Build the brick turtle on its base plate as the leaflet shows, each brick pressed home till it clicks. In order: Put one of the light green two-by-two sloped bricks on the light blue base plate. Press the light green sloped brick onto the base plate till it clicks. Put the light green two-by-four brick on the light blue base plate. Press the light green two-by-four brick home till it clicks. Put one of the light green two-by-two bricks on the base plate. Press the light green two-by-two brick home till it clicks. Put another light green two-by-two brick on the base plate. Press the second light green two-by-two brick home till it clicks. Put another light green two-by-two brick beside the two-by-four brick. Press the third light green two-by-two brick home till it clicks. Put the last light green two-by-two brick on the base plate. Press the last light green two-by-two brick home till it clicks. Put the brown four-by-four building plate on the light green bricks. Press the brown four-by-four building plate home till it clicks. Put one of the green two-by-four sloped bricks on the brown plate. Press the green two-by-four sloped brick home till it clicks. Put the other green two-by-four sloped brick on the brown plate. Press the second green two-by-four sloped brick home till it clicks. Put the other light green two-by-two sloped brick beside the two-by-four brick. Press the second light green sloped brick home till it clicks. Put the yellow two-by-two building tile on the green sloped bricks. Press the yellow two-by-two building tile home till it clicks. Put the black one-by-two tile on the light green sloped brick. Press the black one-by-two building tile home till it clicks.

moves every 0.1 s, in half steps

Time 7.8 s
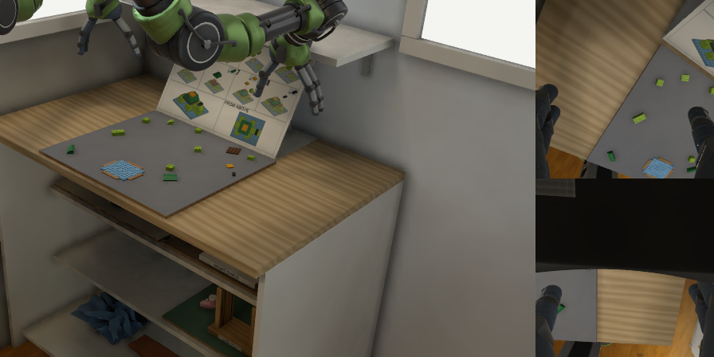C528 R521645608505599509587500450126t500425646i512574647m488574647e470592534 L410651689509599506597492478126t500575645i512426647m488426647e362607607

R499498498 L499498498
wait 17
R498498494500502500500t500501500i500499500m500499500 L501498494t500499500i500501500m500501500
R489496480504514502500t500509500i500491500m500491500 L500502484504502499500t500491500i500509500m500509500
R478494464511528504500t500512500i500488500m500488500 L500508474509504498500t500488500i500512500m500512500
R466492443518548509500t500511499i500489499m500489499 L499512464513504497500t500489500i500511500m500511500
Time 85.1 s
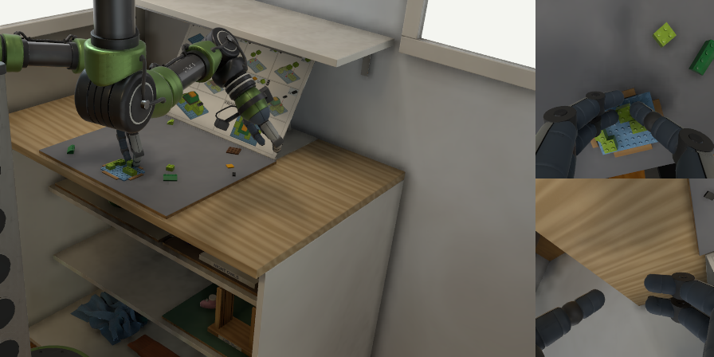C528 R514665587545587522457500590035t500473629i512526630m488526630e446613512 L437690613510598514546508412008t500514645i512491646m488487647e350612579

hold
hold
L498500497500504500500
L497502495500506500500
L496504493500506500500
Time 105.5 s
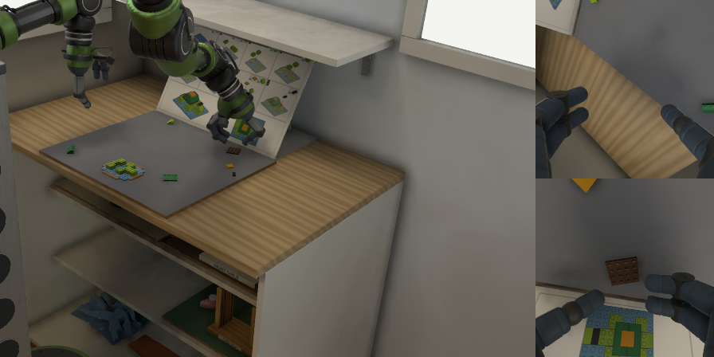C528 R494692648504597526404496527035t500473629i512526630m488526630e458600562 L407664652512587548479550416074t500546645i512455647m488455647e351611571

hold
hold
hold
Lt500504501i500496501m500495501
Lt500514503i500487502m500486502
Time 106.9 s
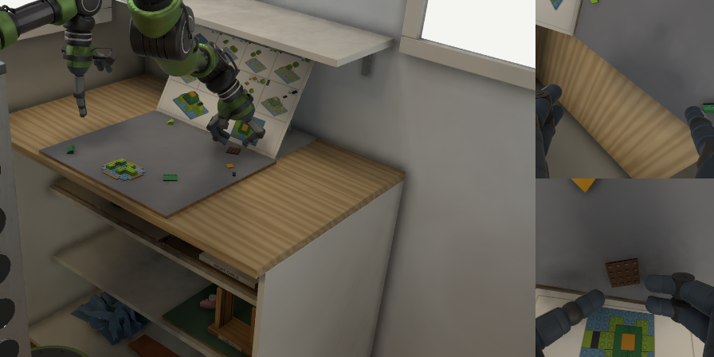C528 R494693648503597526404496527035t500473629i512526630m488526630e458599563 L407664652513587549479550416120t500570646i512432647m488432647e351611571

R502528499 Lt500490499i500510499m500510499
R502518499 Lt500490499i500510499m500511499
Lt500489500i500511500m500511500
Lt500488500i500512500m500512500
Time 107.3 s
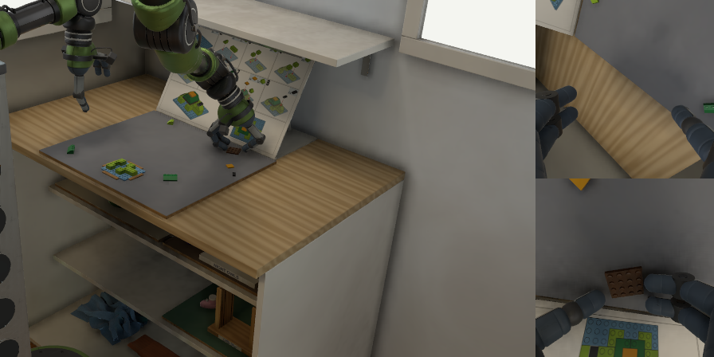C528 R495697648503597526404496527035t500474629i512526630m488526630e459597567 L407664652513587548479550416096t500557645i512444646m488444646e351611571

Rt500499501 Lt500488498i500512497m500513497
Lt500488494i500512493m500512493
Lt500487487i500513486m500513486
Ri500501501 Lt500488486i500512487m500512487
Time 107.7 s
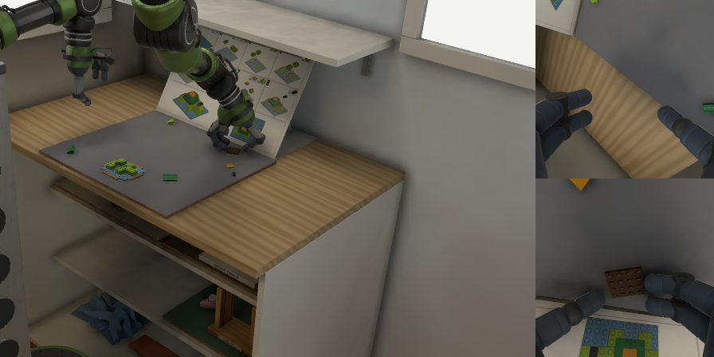C528 R495697648504597526404496527035t500474629i512526630m488526630e459596567 L407664652513587549479550416064t500542642i512460642m488461642e351611571

Lt500489490i500510491m500510491
Rt500498502 L502498499t500498500i500501500m500500499
Lt500492495i500506497m500505497
Lt500499498i500500499m500500499
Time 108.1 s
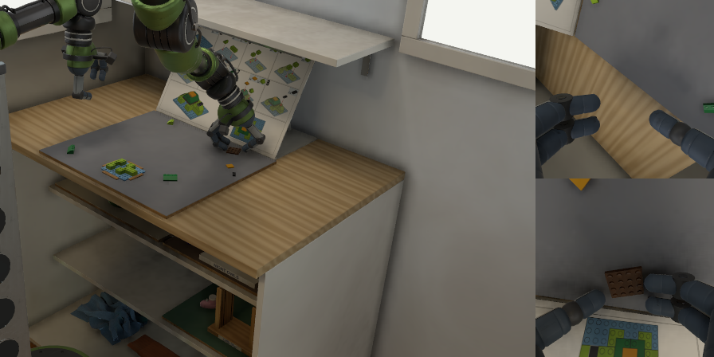C528 R495697648504597526404497527035t500474629i512526630m488526630e459596567 L407664652513586549479550416042t500530631i512471632m488470631e351611571

Ri500501501 Lt500491495i500507497m500507498
Lt500501501i500500501m500501501
Li500500501
Lt500503502
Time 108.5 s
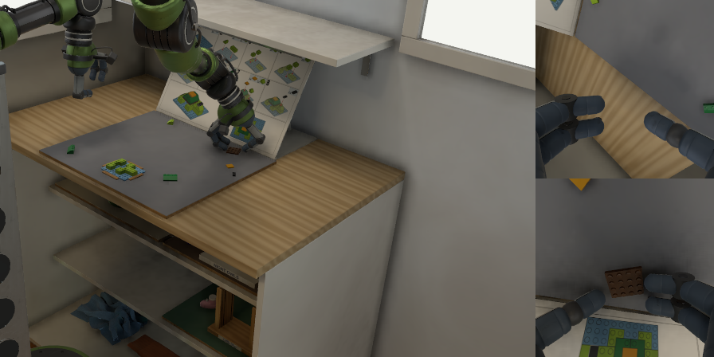C528 R495697648504597526404497527035t500474629i512526630m488526630e459596567 L407664652513587549479550416036t500527629i512474631m488474630e351611571

Rt500497502
Rt500504501i500492501m500492500
Ri500490500m500490500
Rt500505500i500495500m500495500
Rt500505500i500495500m500496500
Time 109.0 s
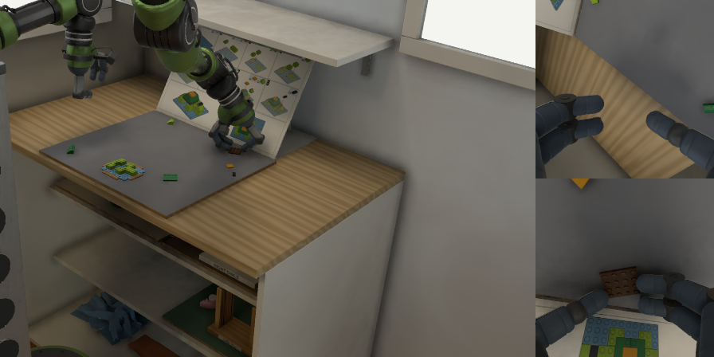C528 R495697648504597526404497527024t500477629i512518630m488518631e459596567 L407664652513587549479550416037t500528630i512473631m488474631e351611571

Rt500505500
Rt500502500i500500501m500499500
Rt500501499i500499499m500499499
Rt500502498i500498499m500499499
hold
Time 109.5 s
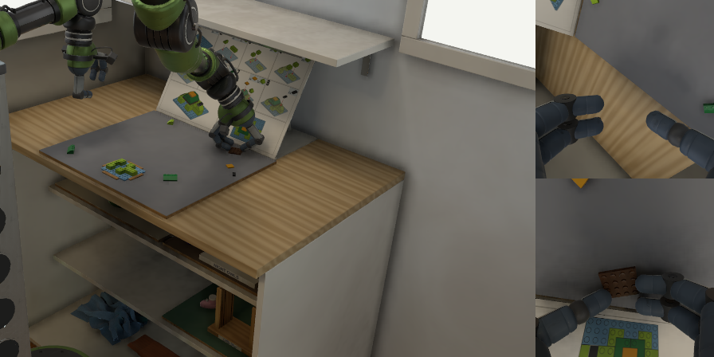C528 R495697648503597526404496527021t500479629i512518630m488516630e459596567 L407664652513587549479550416037t500528630i512473631m488474631e351611571

Rt500503499i500497500m500498500
R497498495
R498492497
R498482497
R499474498
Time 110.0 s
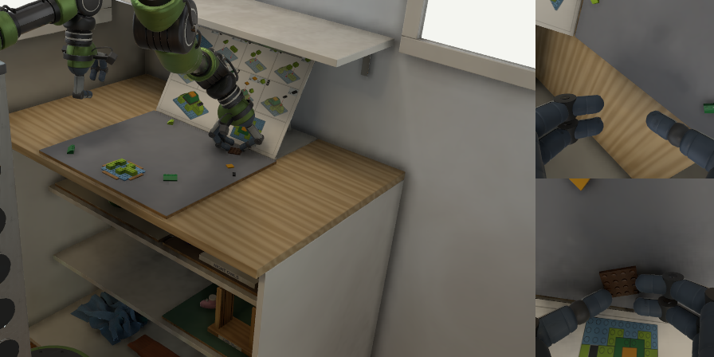C528 R495696648503597526404496527019t500480629i512518631m488515630e459597566 L407664652513587548479550416037t500528630i512473631m488474631e351611571

R485470490502496499500t500502500
R462474476504486495500t500501500m500501500
R429478456510472489500
R396482439516456483500t500502499
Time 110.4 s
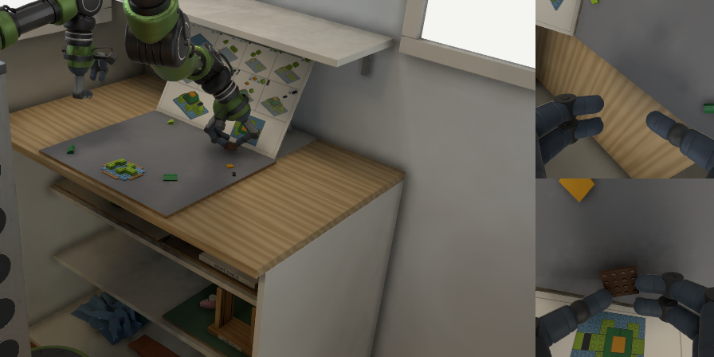C528 R490692646504596527402498521020t500480629i512518631m488515630e455603557 L407664652513587548479550416037t500528630i512473631m488474631e351611571

R374482427518442480500
R363484420520434479500
R359486417514428480500i500496498m500499500
R357488418509426483500t500503499 L502500499
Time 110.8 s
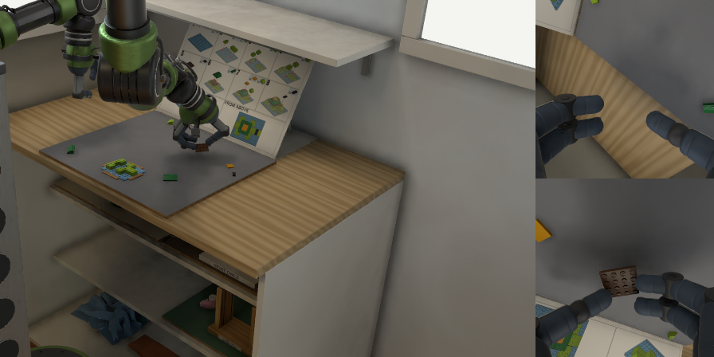C528 R471690635504593537401508490020t500480629i512518631m488515630e448612531 L407664652513587549479550416037t500528630i512473631m488474631e351611571

R356490421499424491500
R359492422489424497500i500495498
R359492422480426505500m500499500
R360494423474426511500
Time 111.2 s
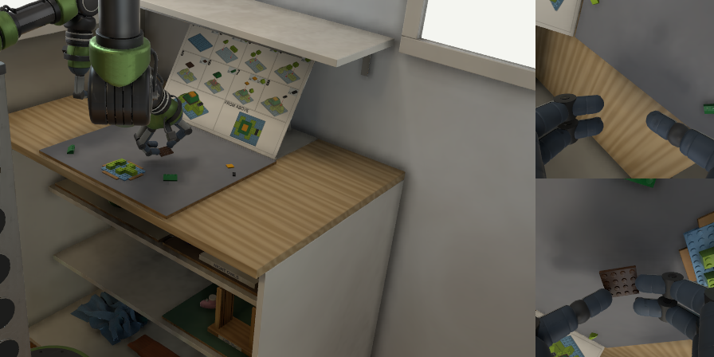C528 R449689623493594533413510452019t500480629i512518631m488514630e447613514 L407664652513587549479550416037t500528630i512473631m488474631e351611572

R369496430473434514500
R389502441477450512500
R420508457485466509500
R453518472
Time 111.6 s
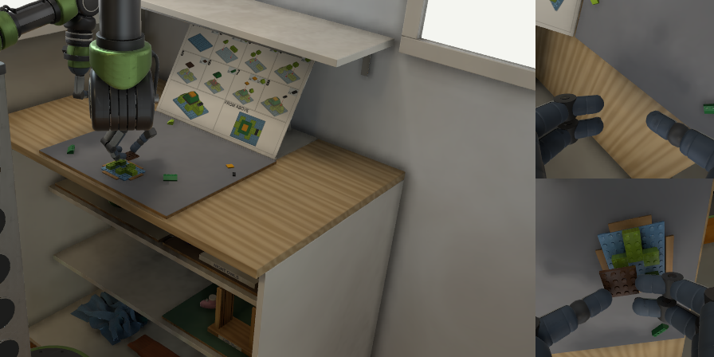C528 R431689613481597517430499428019t500480629i512518631m488514630e448613510 L407664652513587549479550416037t500528630i512473631m488474631e351611572

R477522486
Rt500502499i500496498m500501500
hold
hold
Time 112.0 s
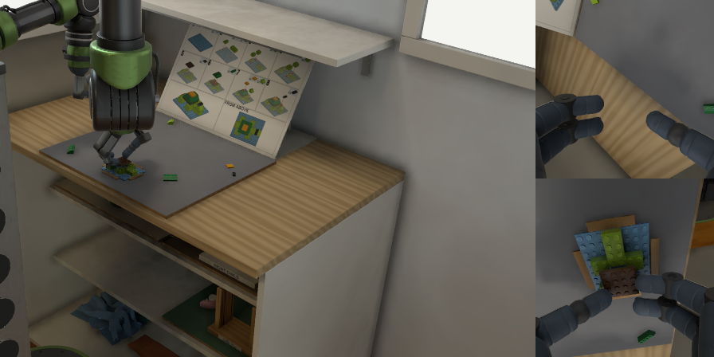C528 R428691612478597515433496426019t500480629i512518631m488514630e448613510 L407664652513587549479550416037t500528630i512473631m488474631e351611572

hold
hold
R502502508500502500500
R505504516500504500500
R505504516
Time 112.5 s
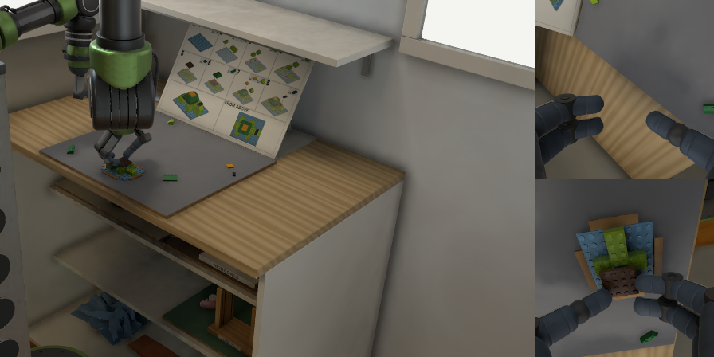C528 R428692613478597515432496426019t500480629i512518631m488515630e448613511 L407664652513587549479550416037t500528630i512473631m488474631e351611572

R503504510
R502506503
R500508500
hold
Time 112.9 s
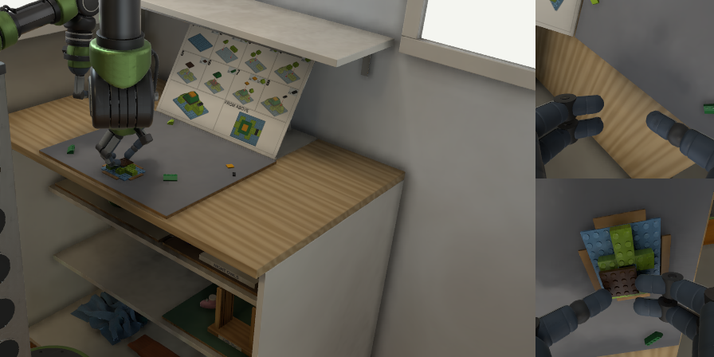C528 R429693614478597515432496427019t500480629i512518631m488515630e448613513 L407664652513587549479550416037t500528630i512473631m488474631e351611572

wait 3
R500502496
Ri500495498m500499500
Rt500503499
hold
hold
Ri500495497
hold
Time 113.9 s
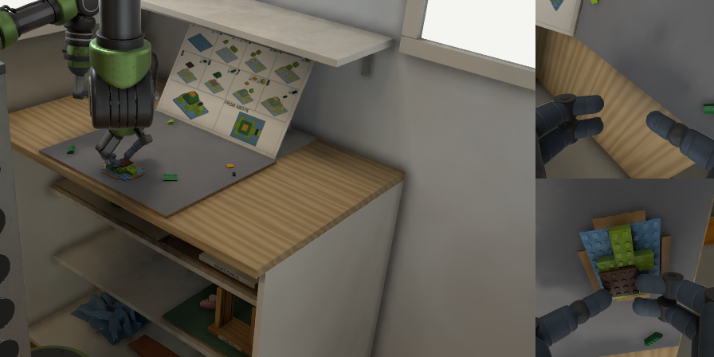C528 R429693614479597515432496427019t500480629i512518631m488514630e448613513 L407664652513587549479550416037t500528630i512473631m488474631e351611572

hold
Rt500502500i500497499
Rt500501500i500500501
Rt500498500i500502500m500502500
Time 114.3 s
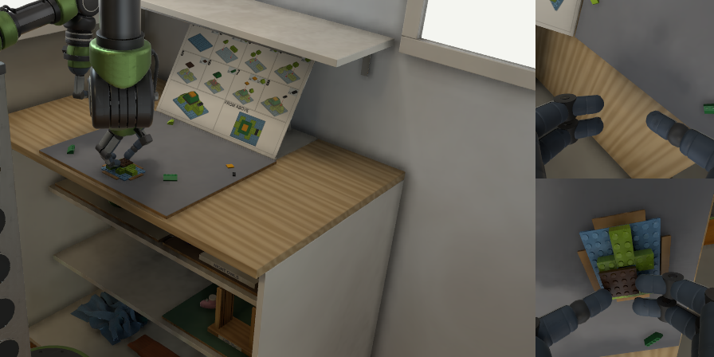C528 R429693614479597515432496427019t500480629i512518631m488514630e448613513 L407664652513587549479550416037t500528630i512473631m488474631e351611572

Rt500497500i500503500m500503500
Rt500495500i500505500m500505500
Rt500491500i500508500m500511500
Rt500491500m500510501
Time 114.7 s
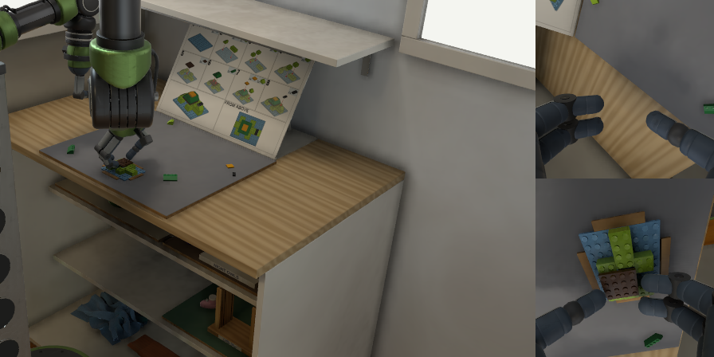C528 R429693614479597515432496427030t500474629i512523631m488519630e448613512 L407664652513587549479550416037t500528630i512473631m488474631e351611572

Rt500496500m500508501
Rt500501500
Rt500502500m500502500
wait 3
R499496498
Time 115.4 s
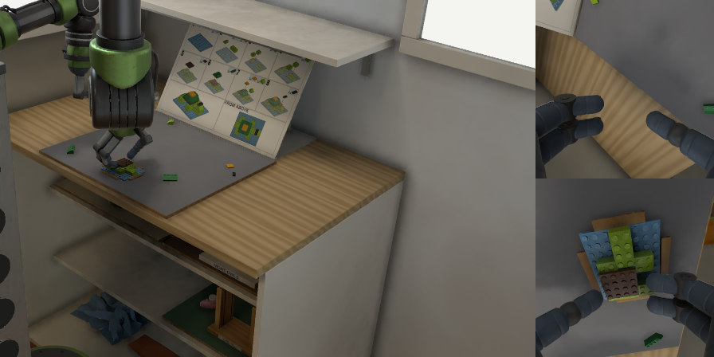C528 R429693614479597515432496427039t500471629i512527631m488527631e448613513 L407664652513587549479550416037t500528630i512473631m488474631e351611572

R499494498
R499488498
R495482491497498495500
R487474478493496488500
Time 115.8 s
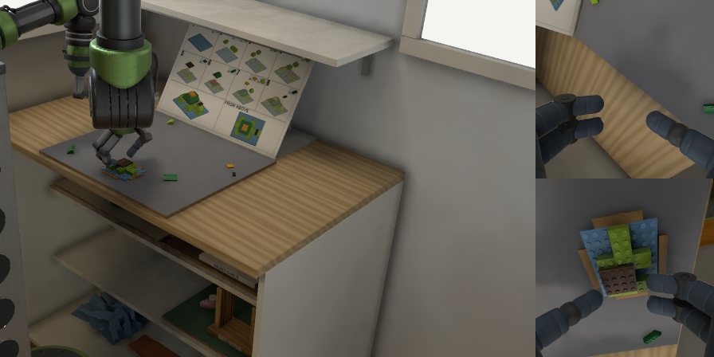C528 R428691613479597514432496427039t500471629i512527631m488527631e448613512 L407664652513587549479550416037t500528630i512473631m488474631e351611572

R473470456483492475500
R457472433474486464500
R456478431473486463500
R467486450
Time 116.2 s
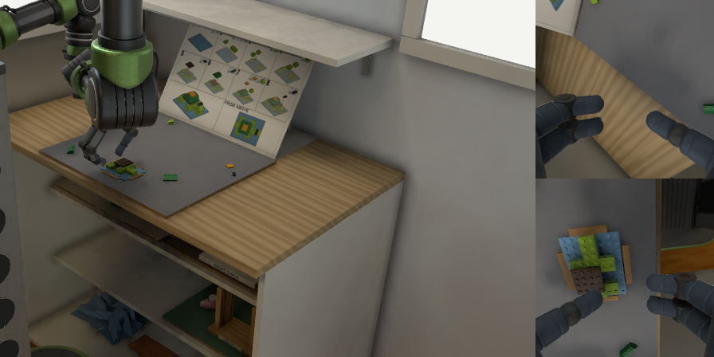C528 R423688604495600502436499423039t500472629i512527631m488527631e448613512 L407664652513587549479550416037t500528630i512473631m488474631e351611572

R483492473
R496496489495498496500
hold
hold
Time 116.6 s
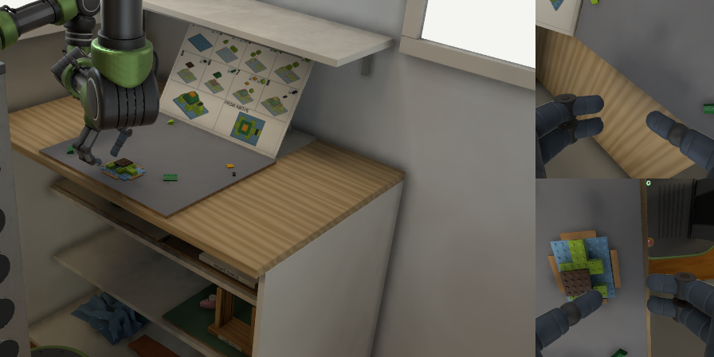C528 R422687602499600499437499422039t500472629i512527631m488527631e448613513 L407664652513587549479550416037t500528630i512473631m488474631e351611572

R499500498
R503500505502502503500t500501500i500498500m500499500
R513500518508504509500t500506497i500495498m500495498
R526504536513506518500t500502499i500498499m500498499
R537510550521508527500t500507497i500495498m500495498
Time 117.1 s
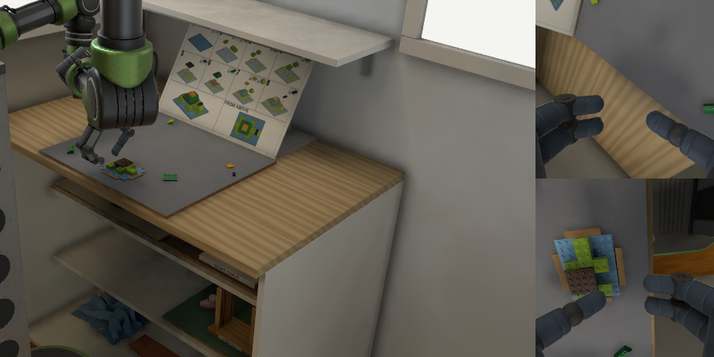C528 R423687604497600500436498423033t500475628i512525630m488525630e448613513 L407664652513587549479550416037t500528630i512473631m488474631e351611572

R541514557523508530500t500500501i500499500m500500501
R538516552521508527500t500504499i500496499m500497499
R528514539515506521500t500497502i500502501m500501501
R516508523m500501501
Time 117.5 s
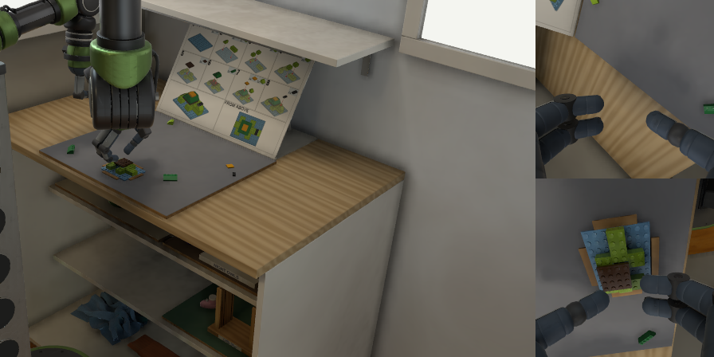C528 R429690613481597512433496425028t500477628i512522629m488523629e448613512 L407664652513587549479550416037t500528630i512473631m488474631e351611572

Rt500497502
hold
hold
hold
R499504498
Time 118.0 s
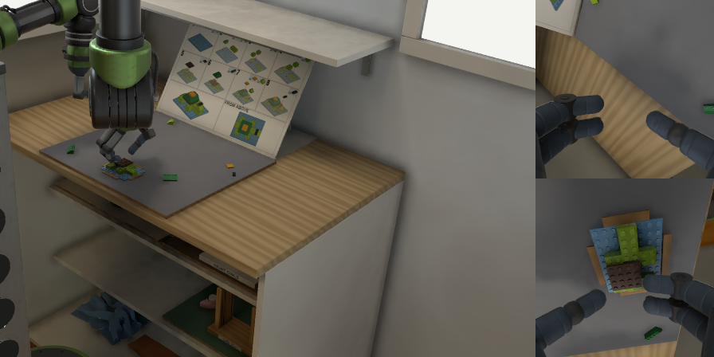C528 R430690614478597514433496426033t500474629i512524630m488524630e448613512 L407664652513587549479550416037t500528630i512473631m488474631e351611572

R499510498
R499514498
R499514498
R499510498
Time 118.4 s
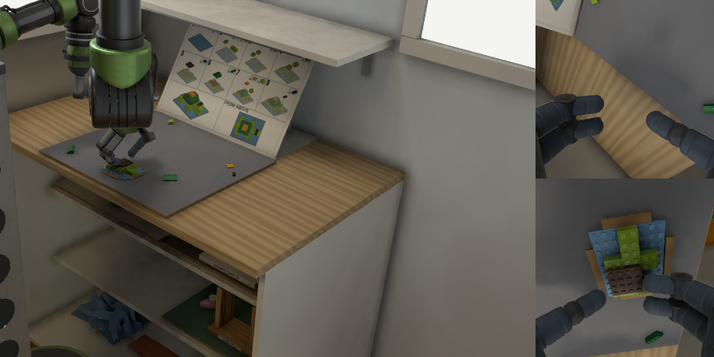C528 R430692614478597514433496426033t500474629i512524630m488524630e448613513 L407664652513587549479550416037t500528630i512473631m488474631e351611572

R499508498
hold
hold
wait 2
Rt500505500i500496500m500495500
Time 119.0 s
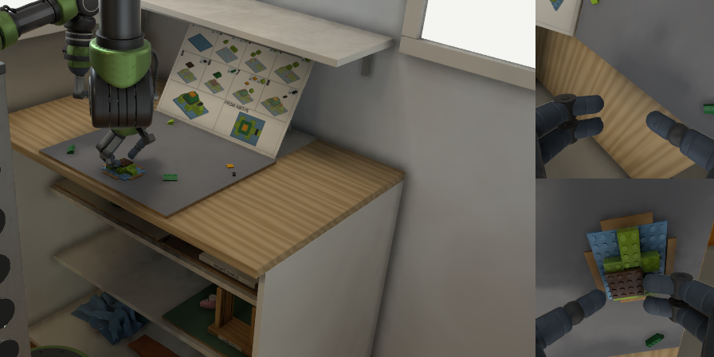C528 R430693615478597514433496426033t500474629i512524630m488524630e447613513 L407664652513587549479550416037t500528630i512473631m488474631e351611572

hold
Rt500505500i500496500m500495500
Rt500501500i500499500m500501500
Rt500501499i500498500m500500499
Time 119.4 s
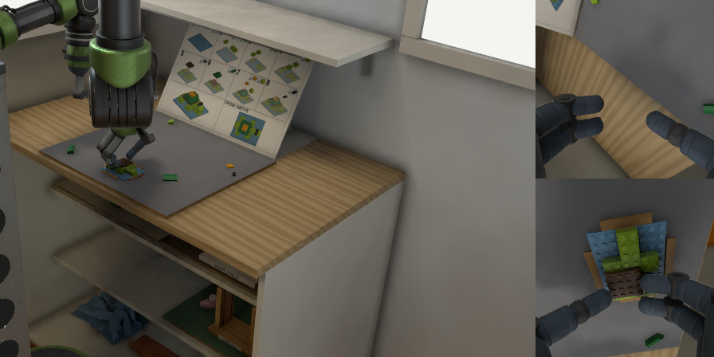C528 R430693614478597514433496426024t500479629i512522631m488520630e447613513 L407664652513587549479550416037t500528630i512473631m488474631e351611572

Ri500499499
Rt500502499i500497499m500498500
Rm500498500
hold
Rt500501500
Rt500501500m500499500
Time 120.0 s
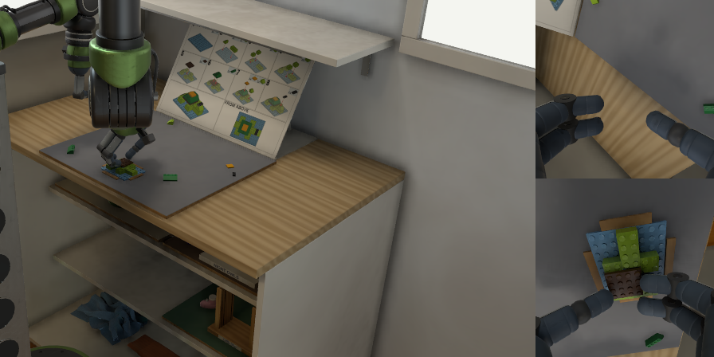C528 R430693614478597514433496426022t500481628i512522630m488518630e447613513 L407664652513587549479550416037t500528630i512473631m488474631e351611572

Ri500497499
Rt500501500m500499500
Ri500496499
hold
Rt500501500m500499500
hold
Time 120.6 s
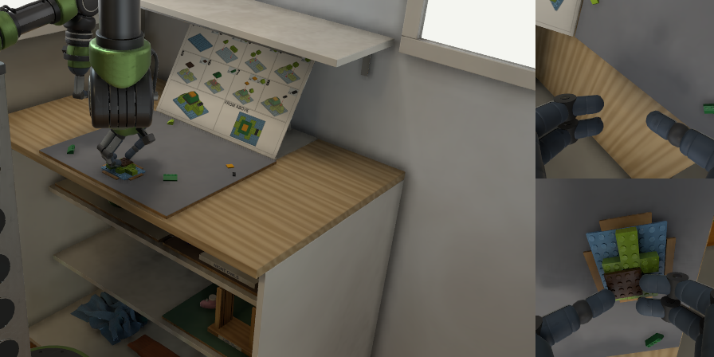C528 R430693614478597514433496426019t500483628i512521631m488517630e447613513 L407664652513587549479550416037t500528630i512473631m488474631e351611572

hold
Ri500496499
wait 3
Ri500498499
Ri500499500
Rt500498500i500502500m500502500
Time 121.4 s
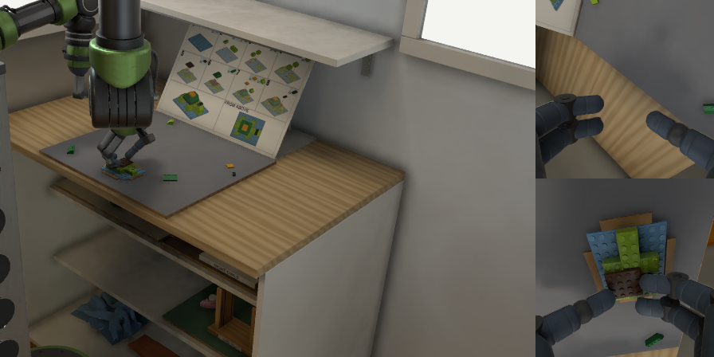C528 R430693614478597514433496426019t500483628i512522631m488516630e447613513 L407664652513587549479550416037t500528630i512473631m488474631e351611572

Rt500497500i500503500m500503500
Rt500495500i500504500m500505500
Rt500493501m500506501
Ri500501500m500505501
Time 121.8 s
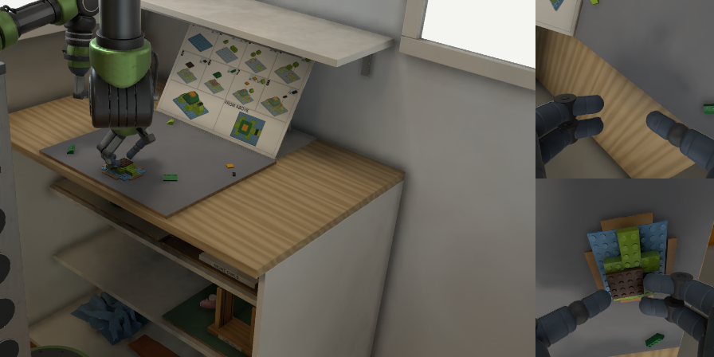C528 R430693615478597514433496426028t500478629i512525631m488521630e447613513 L407664652513587548479550416037t500528630i512473631m488474631e351611572

Rm500504501
hold
Rt500499500
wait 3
R499496498
R499494498
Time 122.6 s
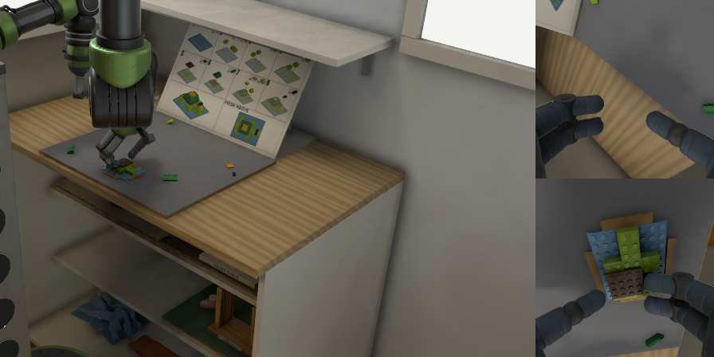C528 R430693615478597514433496426034t500474629i512526631m488525631e447613513 L407664652513587549479550416037t500528630i512473631m488474631e351611572

R499492498
R499492498497500495500
R497494499492500486500
R496496500485500479500
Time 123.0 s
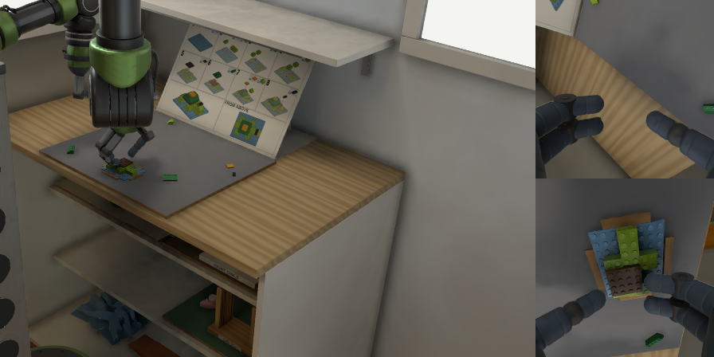C528 R430692614480597513433496426034t500474629i512526631m488525631e447613514 L407664652513587549479550416037t500528630i512473631m488474631e351611572

R496498500480500475500
R496496500482500478500
hold
R497498499493500492500
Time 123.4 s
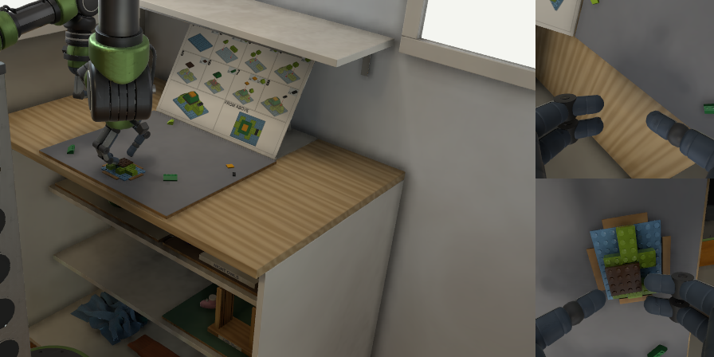C528 R429692614492600503433497426034t500474629i512526631m488525631e446613520 L407664652513587548479550416037t500528630i512473631m488474631e351611572

hold
hold
hold
L504508491493488500500t500504500i500496500m500496500
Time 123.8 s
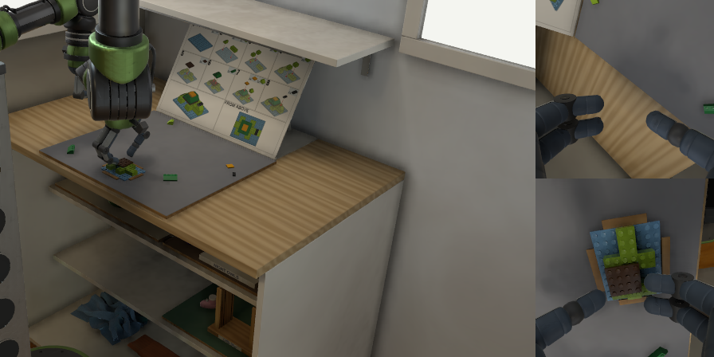C528 R429692614493600502433497426034t500474629i512526631m488525631e445613521 L407664652513587548479550416038t500528630i512473631m488473631e351611572

L507516484485476498500t500512509i500488509m500487509
L510524478479466496500t500516515i500482515m500481515
L512528474476464496500t500524513i500478513m500477513
R501498497 L512528474476462496500t500523507i500474507m500474507
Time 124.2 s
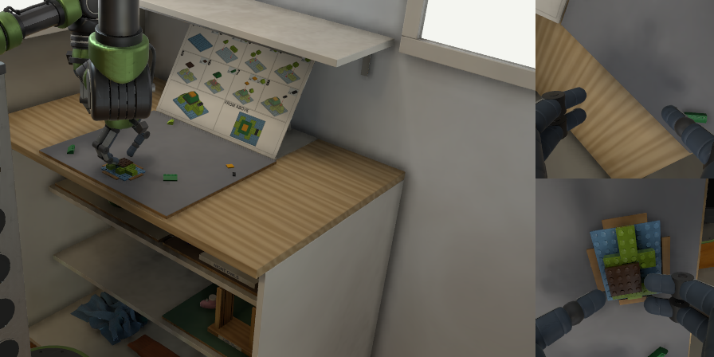C528 R429692614493600502433497426034t500474629i512526631m488525631e445613521 L408668649507591541494541409083t500550644i512450646m488450646e352612574

L514530473474462495500t500528502i500473502m500474502
L512528474474462495500t500517501i500484501m500485501
L512530474474462495500t500509501i500490500m500490500
L512528474476460496500t500505500i500496500
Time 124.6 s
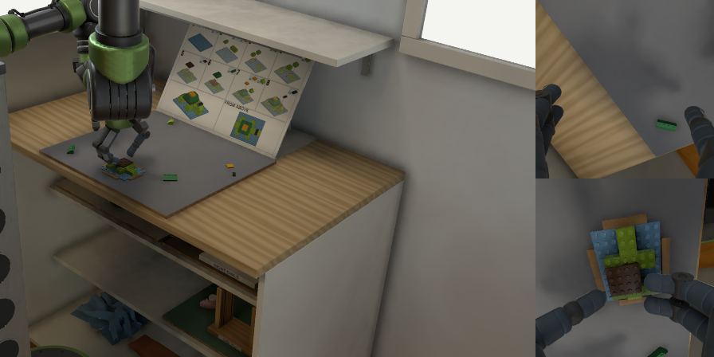C528 R429692614493600502433497426034t500474629i512526631m488525631e445613520 L410673645502596529514528405126t500572646i512428647m488428647e355612576

L512530474476460496500
L512530474476460496500m500499500
L512530474475462494500
L512528474475462494500
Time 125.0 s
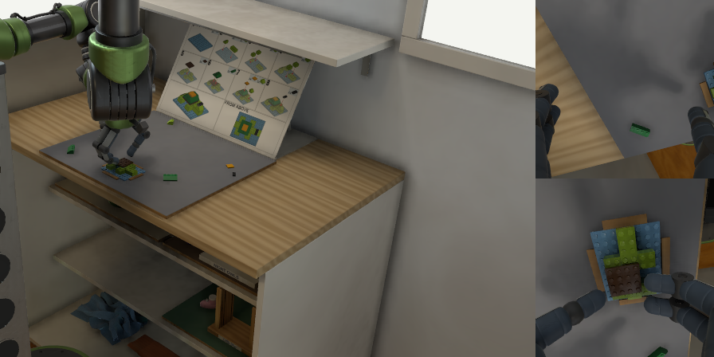C528 R429692614493600502433497426034t500474629i512526631m488525631e445613520 L412678641499599516534516407126t500575646i512426647m488426647e356612578

L512528474475462494500
L512530474475462494500
L511530475476462496500
L514530477482472497500
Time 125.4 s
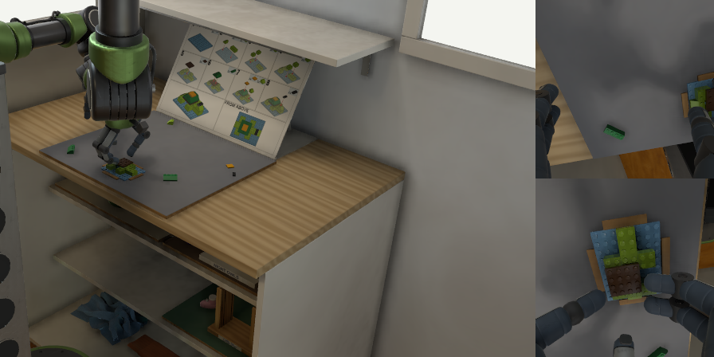C528 R429692614493600502433497426034t500474629i512526631m488525631e445613520 L414682637499600505551504414126t500575646i512426647m488426647e357613579

L515530479
L516528483
L513524487
L508516490
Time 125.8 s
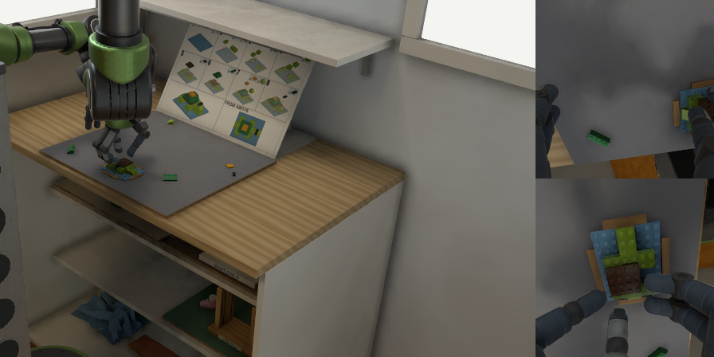C528 R429692614493600502433497426034t500474629i512526631m488525631e445613520 L416687635500600500557500418126t500575646i512426647m488426647e358613580

hold
hold
hold
hold
R499500498 L499504498
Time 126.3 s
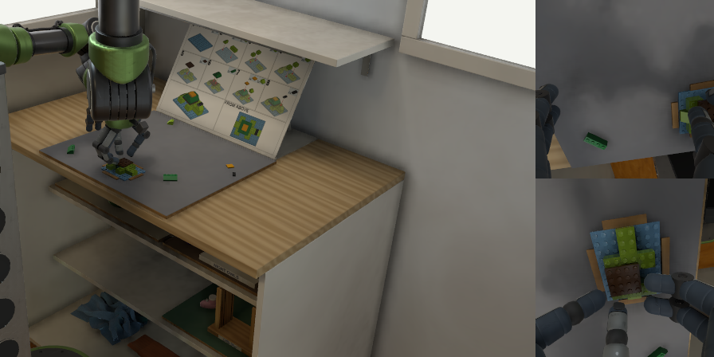C528 R429692614493600502433497426034t500474629i512526631m488525631e445613520 L417688634500600500557500418126t500575646i512426647m488426647e358613580

R500502500 L498506497
R500504500 L496510498
R500504500 L498510497
R499504498 L499510498
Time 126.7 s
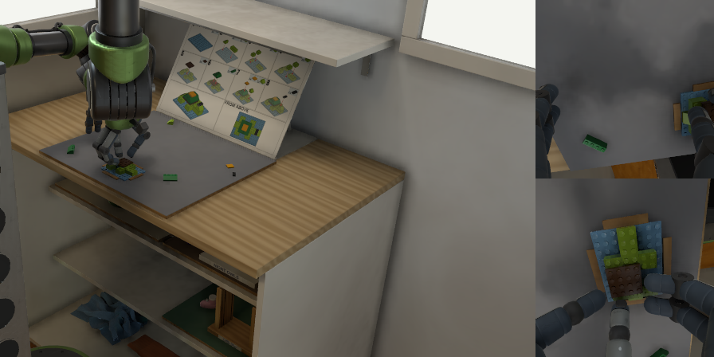C528 R429692615493600502433497426034t500474629i512526631m488525631e445613521 L416689634500600500557500418126t500575646i512426647m488426647e358613580

R499506498 L499508498
L499508498
R499504498 L499506498
hold
